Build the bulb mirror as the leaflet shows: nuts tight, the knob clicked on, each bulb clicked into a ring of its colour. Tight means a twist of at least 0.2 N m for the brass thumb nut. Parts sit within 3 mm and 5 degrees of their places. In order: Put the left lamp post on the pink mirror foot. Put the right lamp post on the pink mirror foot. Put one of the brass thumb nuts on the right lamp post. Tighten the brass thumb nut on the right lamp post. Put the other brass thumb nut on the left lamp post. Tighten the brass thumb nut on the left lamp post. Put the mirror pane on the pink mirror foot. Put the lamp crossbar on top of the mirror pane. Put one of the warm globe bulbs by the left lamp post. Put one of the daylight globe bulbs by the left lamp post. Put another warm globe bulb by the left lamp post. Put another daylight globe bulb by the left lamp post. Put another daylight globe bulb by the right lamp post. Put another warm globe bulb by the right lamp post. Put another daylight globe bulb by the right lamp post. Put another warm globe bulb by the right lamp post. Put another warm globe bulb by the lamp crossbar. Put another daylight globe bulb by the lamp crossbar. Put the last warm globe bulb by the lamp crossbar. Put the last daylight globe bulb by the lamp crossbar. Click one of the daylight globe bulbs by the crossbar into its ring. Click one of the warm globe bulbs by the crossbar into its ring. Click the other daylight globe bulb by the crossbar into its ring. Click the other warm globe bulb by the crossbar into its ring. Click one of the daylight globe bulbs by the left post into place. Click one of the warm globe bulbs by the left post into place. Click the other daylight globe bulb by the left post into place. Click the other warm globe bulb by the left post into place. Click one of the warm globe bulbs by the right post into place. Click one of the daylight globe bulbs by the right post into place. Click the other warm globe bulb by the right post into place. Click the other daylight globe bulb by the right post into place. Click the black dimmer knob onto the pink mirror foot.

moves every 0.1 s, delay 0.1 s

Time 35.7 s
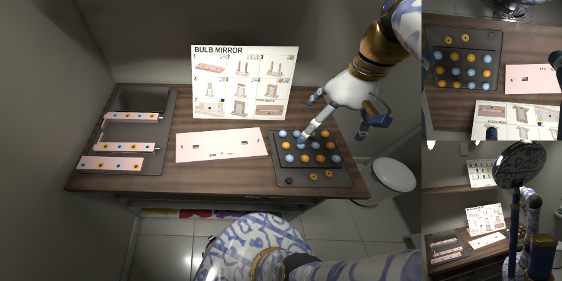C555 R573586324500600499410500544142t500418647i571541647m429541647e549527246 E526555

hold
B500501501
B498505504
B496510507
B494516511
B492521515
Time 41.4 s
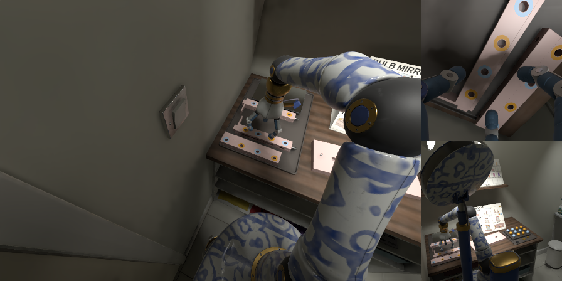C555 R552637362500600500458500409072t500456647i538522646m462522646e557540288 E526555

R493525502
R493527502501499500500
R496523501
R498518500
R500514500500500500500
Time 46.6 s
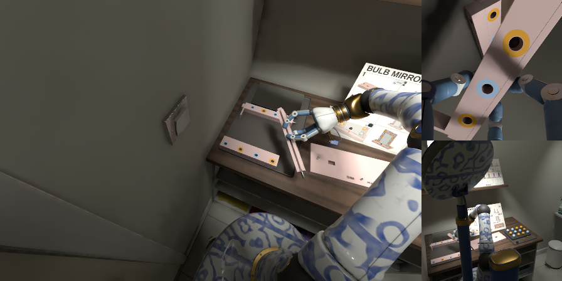C555 R573630352420560500442424471040t500466647i519516644m481517644e591554288 E526555

R500477500e500479501
R500479500e500480501
R500480500e500480500
R500480500e501480500
R500480499e501480500
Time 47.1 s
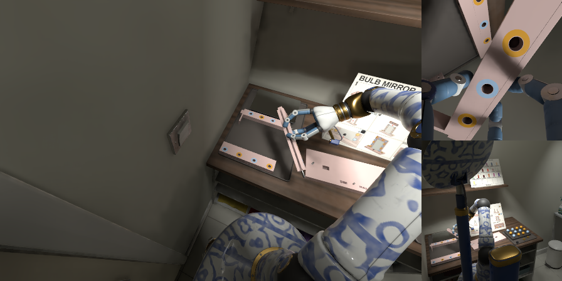C555 R573630352420560500442424471040t500466647i519516644m481517644e591554288 E526555

R500480499e500480501
R500482500e500481502
R500488500e502485502
Re502492502
hold
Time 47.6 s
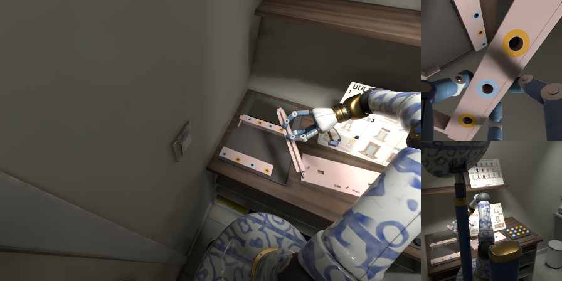C555 R573632352420560500443423471040t500466647i519516644m481517644e591554288 E526555

R500499500
hold
hold
R502499499498503503500
R504499497496506507500
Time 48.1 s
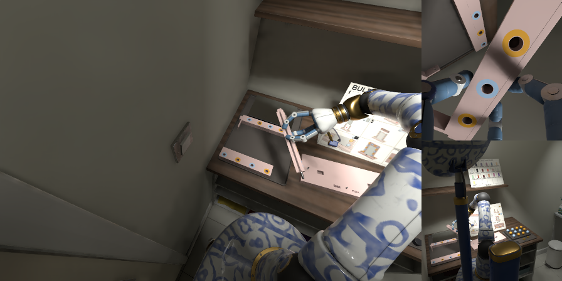C555 R573632352420560500443423471040t500466647i519516644m481517644e591554289 E526555

R508500494494511513500
R510501492492515518500
R511502491491517521500
R512503491490518522500
R512504491490519523500
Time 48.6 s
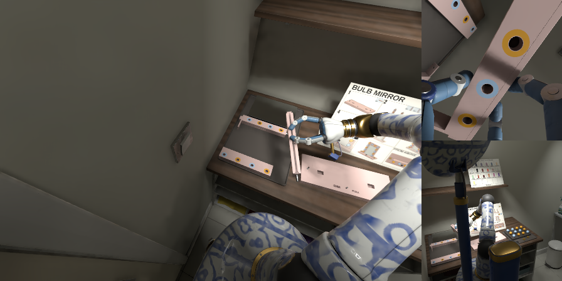C555 R577632349408535515464407495040t500466647i519516644m481517644e599558286 E526555

R513505491489519523500
R513506491489519523500
R514507491489519523500
R515508491490519523500
R516508491490519523500
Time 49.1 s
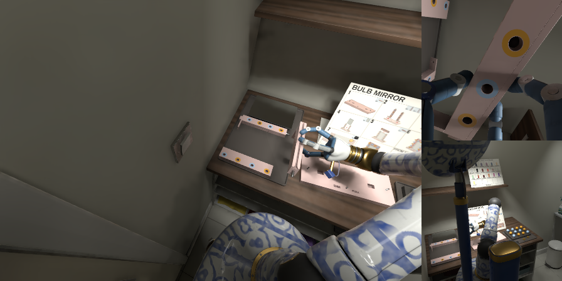C555 R584634345410502545508402519040t500466647i519516644m481517644e611566279 E526555

R517508492489519523500
R517508492489519522500e512512487
R518509491490519522500
R519509491490519522500
R520508491490519522500
